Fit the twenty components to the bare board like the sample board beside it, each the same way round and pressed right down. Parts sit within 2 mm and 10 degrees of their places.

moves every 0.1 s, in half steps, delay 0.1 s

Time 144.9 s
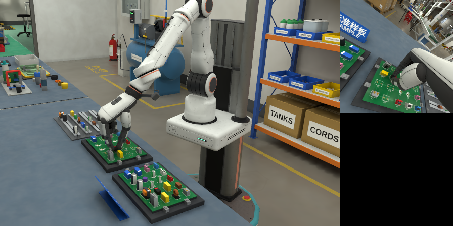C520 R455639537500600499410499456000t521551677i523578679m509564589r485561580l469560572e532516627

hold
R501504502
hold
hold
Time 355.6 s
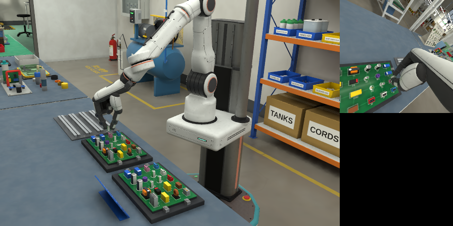C520 R447631564501600503400501503000t521550676i523578678m509564589r486560580l469559572e538514636

R544508448495430498500
R531512462495448498500
R517514477495468498500
R505514488496486498500
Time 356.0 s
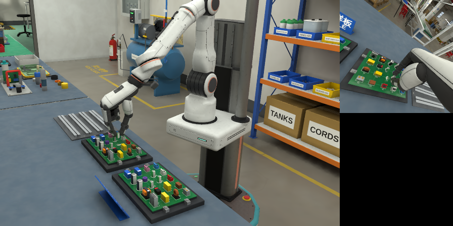C520 R456633553500600502410501457000t521550676i523578678m509564589r486560580l469559572e540514639

R499510498496496498500
R498506501
hold
R498500501
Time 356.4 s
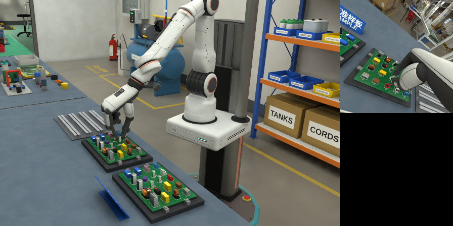C520 R457635552501600501412502453000t521550676i523578678m509564589r486560580l469559572e539514638

hold
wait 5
R498500501
hold
hold
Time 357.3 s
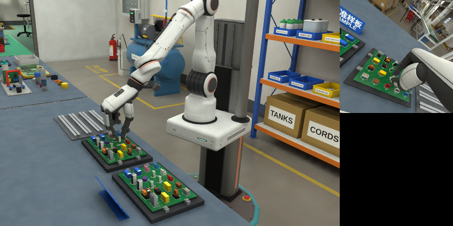C520 R456635552502600500411502454000t521550676i523578678m509564589r486560580l469559572e539514638

hold
R497502502502504496500
R496504500505506493500t504519494i503481493
R497504499503504494500
